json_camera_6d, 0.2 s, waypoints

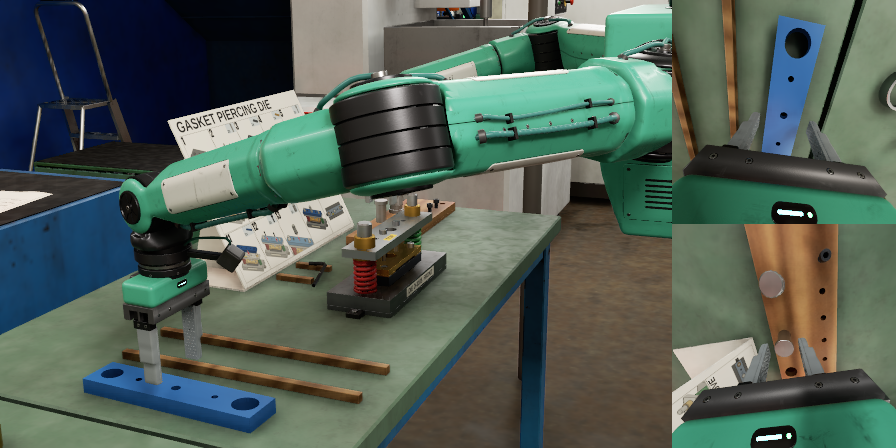R 94 -55 1872, 2 96 26, 90 9 -42, 42. L -204 172 1124, 4 96 27, -47 26 -84, 70. Base. Camera 513, -3 -96 -26
{"right": {"position": [0.094, -0.055, 1.872], "rotation": [0.431, -0.248, 0.868, 0.902, 0.093, -0.421], "gripper": 0.042}, "left": {"position": [-0.204, 0.172, 1.124], "rotation": [0.882, 0.098, -0.462, -0.470, 0.258, -0.844], "gripper": 0.070}, "base": [0.000, 0.000, 0.000]}

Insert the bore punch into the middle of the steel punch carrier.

{"right": {"position": [0.094, -0.055, 1.871], "rotation": [0.428, -0.258, 0.866, 0.903, 0.092, -0.419], "gripper": 0.000}, "left": {"position": [-0.204, 0.172, 1.124], "rotation": [0.876, 0.099, -0.471, -0.480, 0.256, -0.839], "gripper": 0.070}, "base": [-0.001, 0.000, 0.000]}
